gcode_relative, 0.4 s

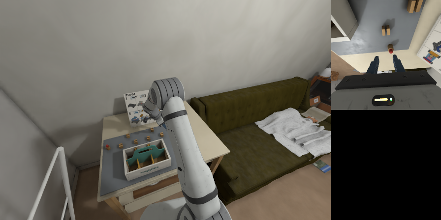R 639 20 129, 7 -46 -88, 99 15 0, 40. Base. Camera 9 134 782, 77 -14 -62, -18 -98 0

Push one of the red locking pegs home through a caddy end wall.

G91 G1 X22.6 Y-29.2 Z-35.9 A-3.2 B-0.3 C0.2 S39.7
